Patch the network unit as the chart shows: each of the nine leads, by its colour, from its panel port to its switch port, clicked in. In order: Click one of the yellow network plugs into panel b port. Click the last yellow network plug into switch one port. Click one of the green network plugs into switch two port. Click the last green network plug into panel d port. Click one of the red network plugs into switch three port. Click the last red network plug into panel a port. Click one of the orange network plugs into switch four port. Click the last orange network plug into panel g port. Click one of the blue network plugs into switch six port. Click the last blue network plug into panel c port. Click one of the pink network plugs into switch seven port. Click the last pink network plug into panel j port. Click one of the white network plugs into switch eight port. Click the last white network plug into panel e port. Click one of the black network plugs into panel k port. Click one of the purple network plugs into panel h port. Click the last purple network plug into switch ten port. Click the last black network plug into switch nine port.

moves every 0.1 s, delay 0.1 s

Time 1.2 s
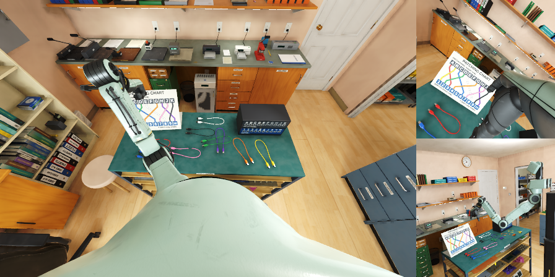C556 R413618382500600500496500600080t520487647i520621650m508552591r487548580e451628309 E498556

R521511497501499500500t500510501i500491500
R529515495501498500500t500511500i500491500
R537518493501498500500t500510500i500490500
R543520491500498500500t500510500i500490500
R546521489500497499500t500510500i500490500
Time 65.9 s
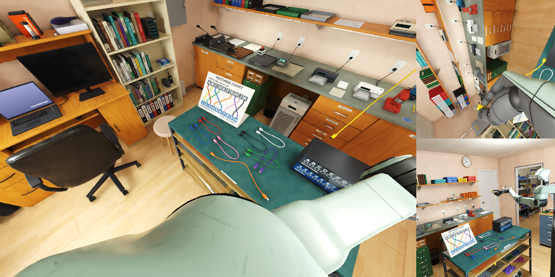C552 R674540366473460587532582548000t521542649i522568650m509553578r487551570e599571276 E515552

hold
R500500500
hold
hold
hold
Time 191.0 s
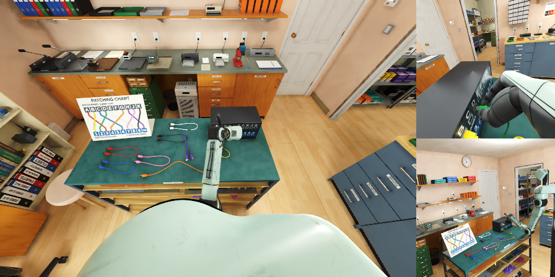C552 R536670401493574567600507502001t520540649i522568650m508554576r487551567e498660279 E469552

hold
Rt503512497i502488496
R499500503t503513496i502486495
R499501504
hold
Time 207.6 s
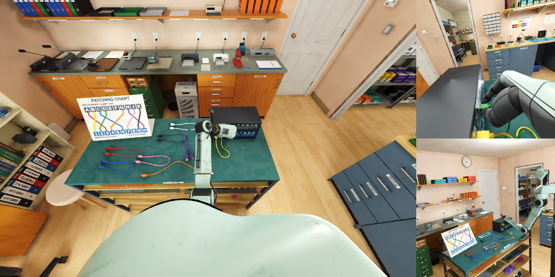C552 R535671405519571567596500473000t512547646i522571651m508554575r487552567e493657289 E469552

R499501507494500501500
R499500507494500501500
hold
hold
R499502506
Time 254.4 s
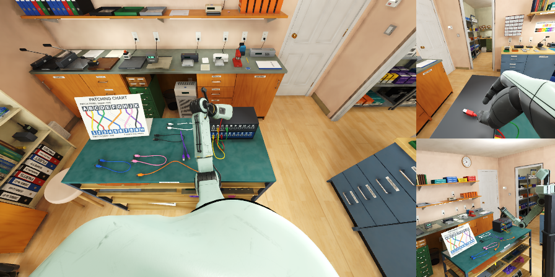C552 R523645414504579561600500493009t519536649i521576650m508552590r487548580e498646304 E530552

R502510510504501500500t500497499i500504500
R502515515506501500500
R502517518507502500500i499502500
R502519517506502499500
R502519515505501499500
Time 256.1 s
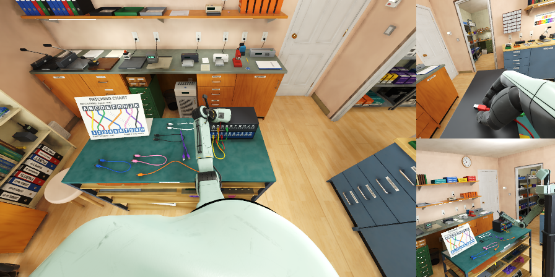C552 R524658426506570571600500490010t520535649i521576650m508552590r487548580e499647304 E530552

Ri500496500
Rt499508499i500496500
Rt499508499i500496500
Rt499508499i501496500
Rt498508499i500497500
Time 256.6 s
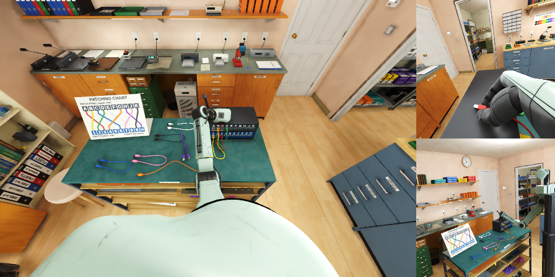C552 R524658426506570571600501490002t521540650i521570650m508552590r487548580e499647304 E530552

Rt499507498i501496499m500500499
Rt499511496i501492497m500500496r500500497
Rt500515494i502487495r500500496
Ri502488496m500500496
Rm500500496r500500496
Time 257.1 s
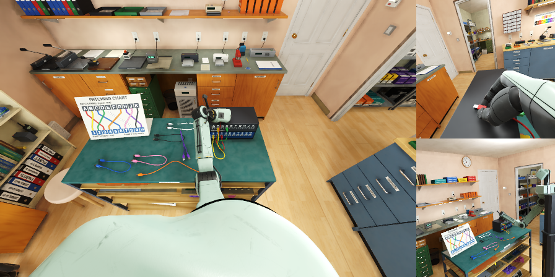C552 R524658426507570571600500490000t521542649i522568650m508553586r487548577e499647304 E530552

Rm500500496
Rt499514496i502488496m500500496r500500497
Rm500500496r500501497
hold
Rm500500497r500501497
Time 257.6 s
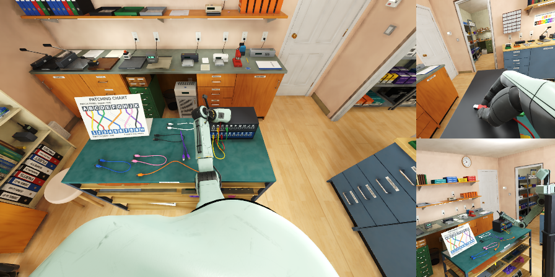C552 R524658426507570571600500490000t521542649i522568650m508553580r487549572e499647304 E530552

R501500500
R501493500m500501497r500501498
R501485499500501501500
R500482496500501505500t500509498i501490497r500502499
R498486492500500509500t500506499i501494498
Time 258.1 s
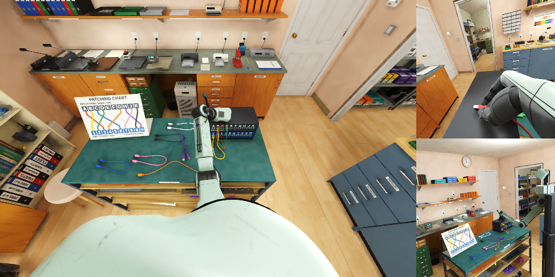C552 R524655426507571571599501490000t520543649i522569650m508554576r487550568e499646305 E530552

R498492488500500513500m500500501r500500501
R498498486500501516500t501506498m500500502
R498500485500501518500t501508498i501492498
R497501485500500518500t501509497i501490497m499500500r500500499
R497500484500500518500t502510497i502489496m500500499r500501499
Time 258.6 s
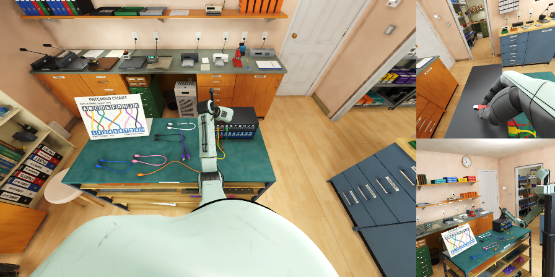C552 R522651420490570571596526488000t520543649i522569650m508554577r487551569e502647304 E530552

R497501484499501518500t502511497i502488496
R497501485499500518500t502513496i502487495
R497501485500500518500m500500499r500500499
R497501484500500518500
R497501484499500518500
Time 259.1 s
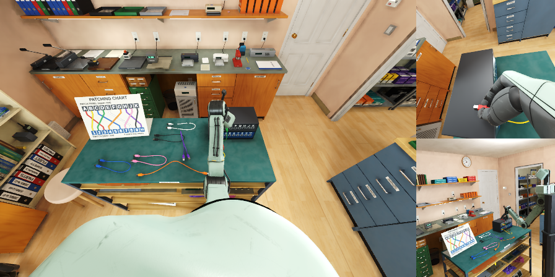C552 R520651411468562572581557488000t520543649i522568650m508554576r487552568e508650300 E530552

R497501485499500518500
R497502485500500518500
R497502484500501518500
R497502484500501518500
R497502485500500518500
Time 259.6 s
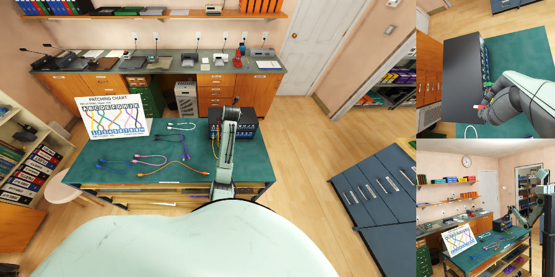C552 R517651402450548572557581486000t520543649i522568650m508554576r487552567e514653295 E530552

R496502484500500518500
R496502484500500518500
R496502485500500518500
R496502485500500518500
R496503484500500518500
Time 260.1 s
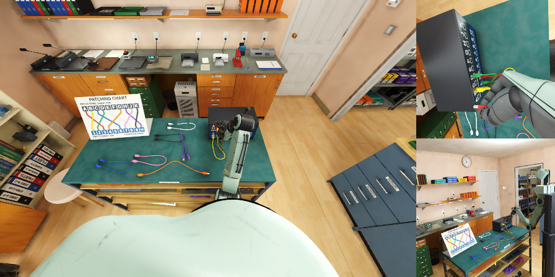C552 R514651394438528573526595486000t520543649i522568650m508554576r487552567e518657286 E530552

R496504484500500517500
R496508487500500516500
R497524495500500512500t503511497i502489497
R498538503500500507500t502507498i501493498
R499539509m500500501r500500501
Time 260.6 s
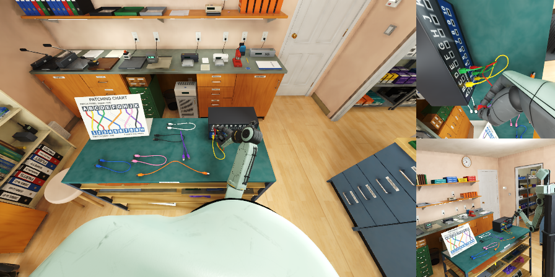C552 R511656388433509574497599486000t520543649i522569650m508554576r487552567e519661277 E530552

R500533512t501508498i501491497
R501524511t501509498i501490497
R501515508t502511497i502489496m500500499
R500507504t502512497i502488496
Rt500512496i502490496r500500499
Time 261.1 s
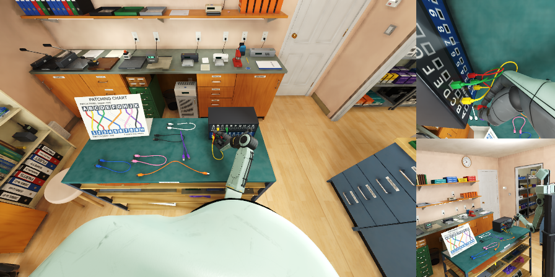C552 R511672393433506574494599486000t521542649i522568650m508554576r487552568e518661275 E530552

R500501500t499508497i501494498
Rt499508498m500500501r500500501
Rm500500502
Rr500499502
Rm500500502
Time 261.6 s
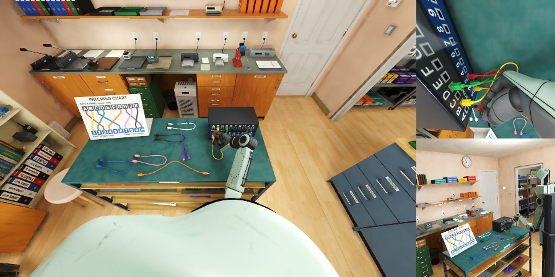C552 R511673393433507574495599486000t520542649i522569650m508554577r487552568e518661275 E530552

R500500500501499500500t500509497i501492497
R500500503503498500500t500511497i501490497m500500499r500500499
R500501507504498500500r500501499
R501501509506497500500m500500498
R501501510507496500500r500501499
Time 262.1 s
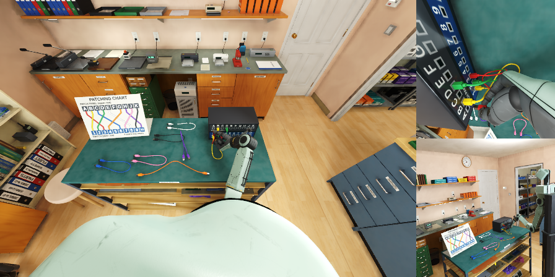C552 R511673394431504572495599489000t520543649i521570650m508554577r487551569e518661276 E530552

R501500508506497499500i502489497
R500500506504498499500
R500500505t501512496i502487496
R500499505t501515495i502484495
R500499505t501517495i503482494
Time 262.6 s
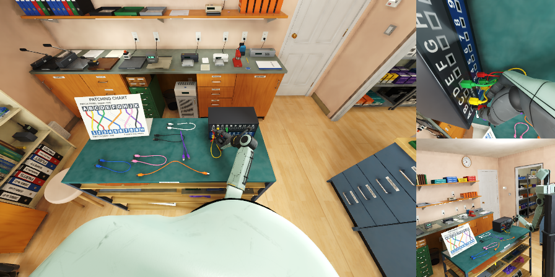C552 R511673398428499569496600498000t520544649i521570651m508554576r487552568e520660278 E530552

R500500504500499500500t502518494i504480493
R499500504t502521493i504478492
R499499504t502522492i503477491
R499498504i503477491
R499499505
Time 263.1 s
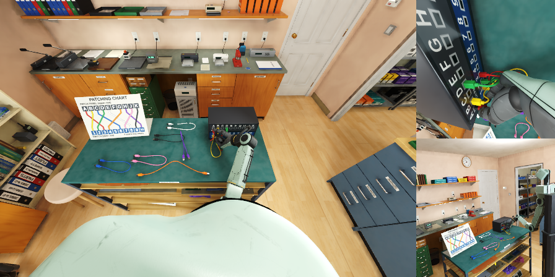C552 R511673400427499568496600498000t519545649i521569651m508554576r487552568e520659280 E530552

hold
hold
hold
hold
R498498504
R498497505
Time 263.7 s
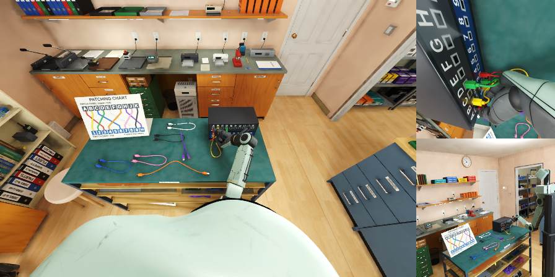C552 R511673400427499568496600497000t519545649i522570651m508554576r487552568e520659281 E530552

R498497506
R498497507
hold
hold
R498498503
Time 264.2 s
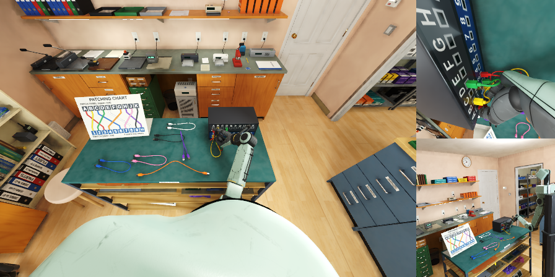C552 R511673401427499568496600497000t519545649i522570651m508554576r487552568e520659281 E530552

R498498501
R499499501
R499499501
hold
hold
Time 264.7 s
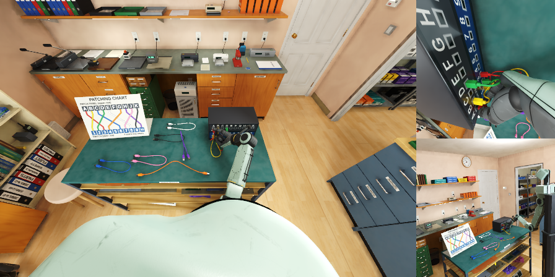C552 R511673401427499568496600497000t520545649i522570651m508554576r487552568e520659281 E530552

Rt502518493i503479492m500500501r500499501
Rt501508497i501490496m500498504r500498505
Rt500496499i499502498m500501509r500497509
Rt499492500i498506499m499499512r500500508
Rt499492500i498506500r500499507
Ri499505501m500499504
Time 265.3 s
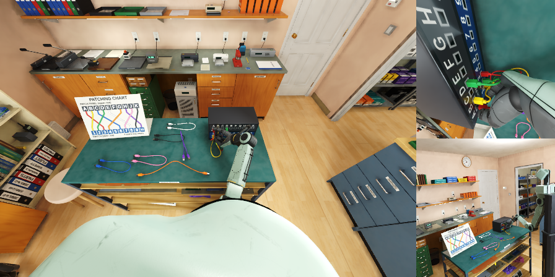C552 R511672401427499568496600498005t519539648i521574650m508552587r487550577e520659281 E530552

Rt500498500i499503500
hold
R500500500
R500499500498501499500
R500499499496501499500
R499499498495501499500
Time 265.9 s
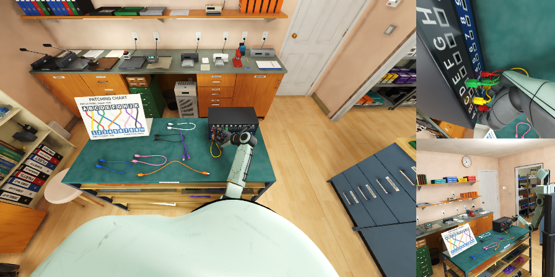C552 R511672401427500569497600497010t519536648i521577650m508552589r487548580e520659281 E530552

R499498499494501498500
R499498499493501497500i500499500
R500498499494501498500
R500499499495500499500
R500499499497500499500
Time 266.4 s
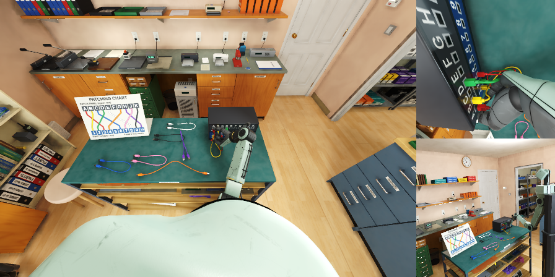C552 R511672400429510570500599486010t519536648i521577650m508552589r487548580e520658283 E530552

Ri500499500
R499500500
hold
hold
Ri500499501
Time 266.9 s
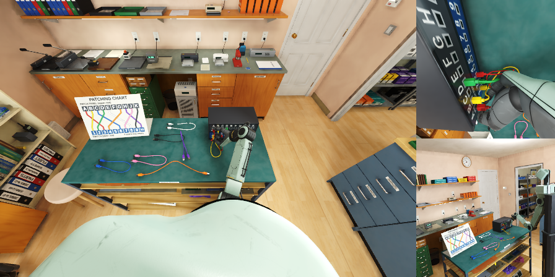C552 R510672400429512570500599483009t519536648i521576650m508552589r487548580e520657284 E530552

Rt500503500i500497500
Rt501504500i501494500
Ri501493499
Rt500504500i501494500
Ri501494500
Rt500503500i500500499
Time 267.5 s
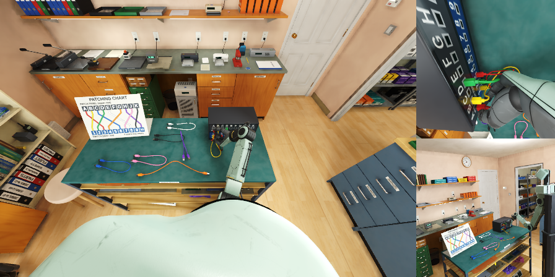C552 R510672400429512570500599483002t520540648i521571650m508552589r487548580e520657284 E530552

Rt500505499i501492498
Rt502517494i504479492m500500497r500500497
Rt503528488i506468486m500500496r500500496
Rt504532486i506465483m500500496
Rm500500496r500500497
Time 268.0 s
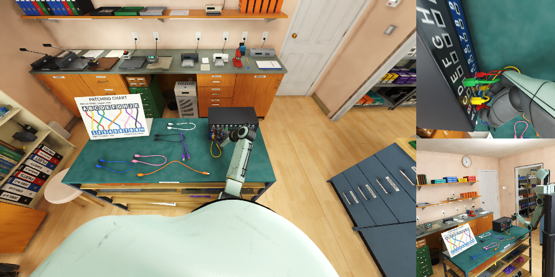C552 R510672400429512570500599483000t520544648i523568650m508552587r487548577e520657284 E530552

Rm500500496r500500497
Rm500500496r500500497
Rm500500496r500500497
Rm500500496r500501497
hold
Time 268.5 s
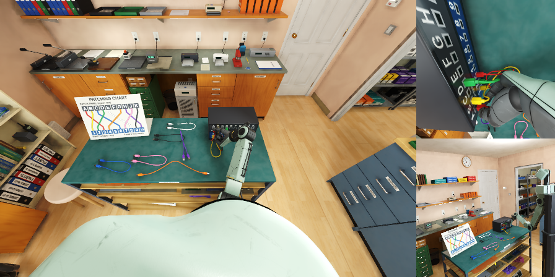C552 R510672400429512570500599483000t519544648i522568650m508552580r487549572e520657284 E530552

Rm500501497r500501497
R500498500
hold
Rm500501499r500502499
hold
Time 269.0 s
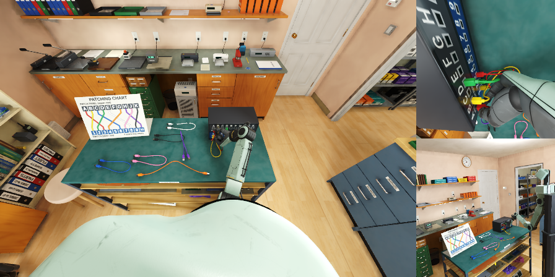C552 R510672400429512570500599483000t520544648i522568650m508554576r487551568e520657284 E530552

hold
R500498502498500500500
R500497504496500500500
R499497506495500500500
R499497508495499499500
R501497511495496500500
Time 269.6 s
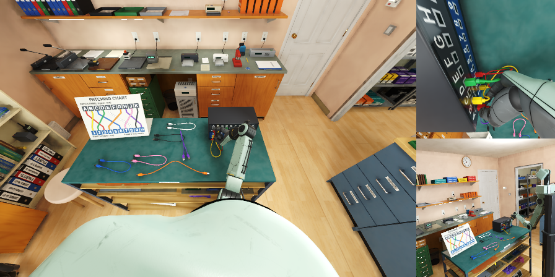C552 R510672401429517568500597476000t518545647i522569651m508554576r487552568e521656288 E530552

R502497513494494500500
R500497511495499499500
R496497509497506498500
R495497507500508498500
R495497507501507498500
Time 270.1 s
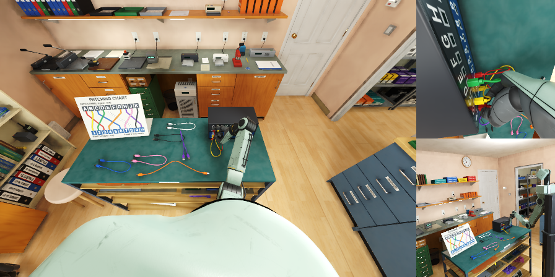C552 R510671403430523567500595467000t516547646i522570651m508554576r487552568e522653294 E530552

R498498508501502499500
R500499509500495501500
R502499509499492501500
R503498509499493501500
R500497508501499500500
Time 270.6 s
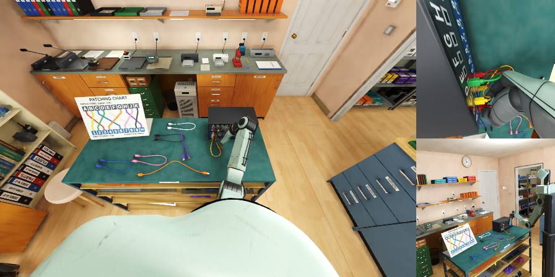C552 R510671403427524564501594466000t515547646i522570651m508554576r487552568e522652295 E530552

R497497506502505498500
R496498505503508498500
R496500505503507498500
R498499506501501499500
R500498508500496501500
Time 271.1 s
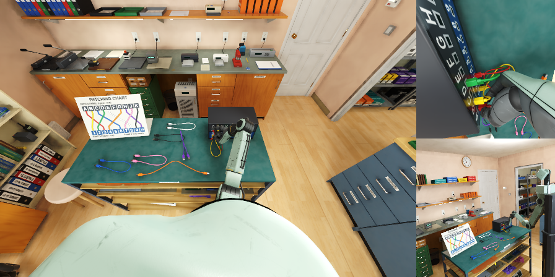C552 R510672403433523570500595468000t516547646i522570651m508554576r487552568e521654292 E530552

R501498509500496501500
R500498509
hold
R499498509
hold
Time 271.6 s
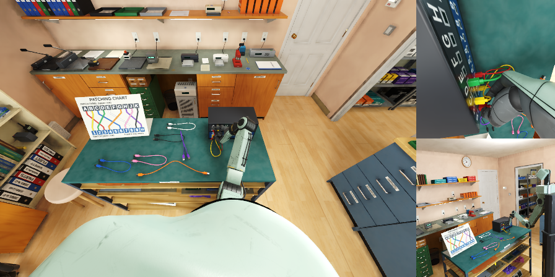C552 R510671404429523567500594467000t515548646i522570651m508554576r487552568e522652295 E530552

hold
hold
R498498506501501499500
R498498505500501499500
R499498505499499500500
R500498506499497501500
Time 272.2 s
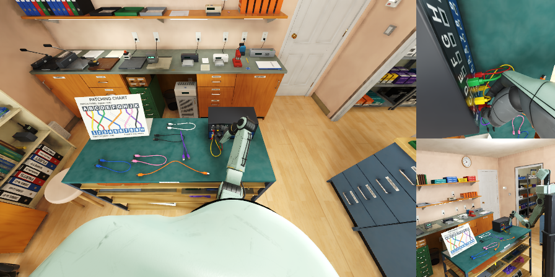C552 R510671403430524567500594466000t515548646i522570651m508554576r487552568e522652294 E530552

R499498506500500500500
R497499506500504499500
R495499505501507498500
R494498505501508498500
R497497506500502499500
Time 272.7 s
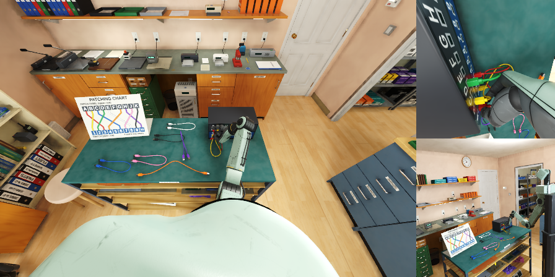C552 R509671404433525569499594465000t515548646i522570651m508554576r487552568e521653294 E530552

R501497506500493501500
R504498507499489502500
R504499507499490501500
R500498506500498500500
R497498504502507498500
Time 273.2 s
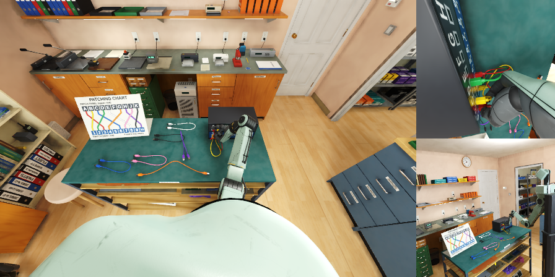C552 R510671404426525562501593463000t515548646i522570651m508554576r487552568e523650298 E530552

R494498503503511497500
R494497504502509498500
R498498505501501500500
R501499506500494501500
R501499506500494501500
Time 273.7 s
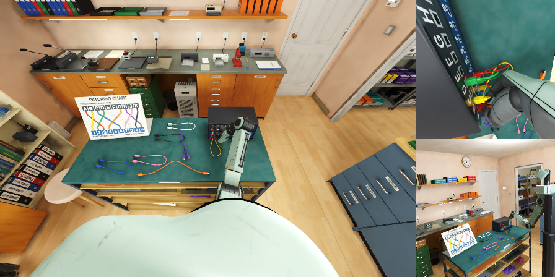C552 R509671404434526571499594465000t516548646i522570651m508554576r487552568e521653293 E530552

R500498505
hold
hold
R499498505
hold
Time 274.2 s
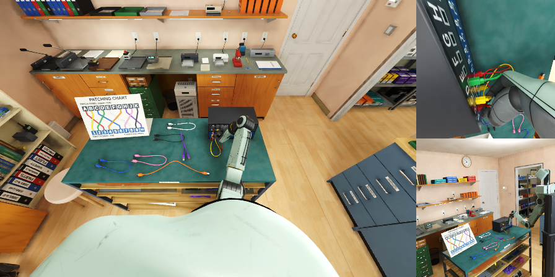C552 R510671404430525567499593464000t515548646i522570651m508554576r487552568e522652295 E530552

R499498506
hold
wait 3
R499499503504500499500
R499500500507500499500
R499500498508500500500
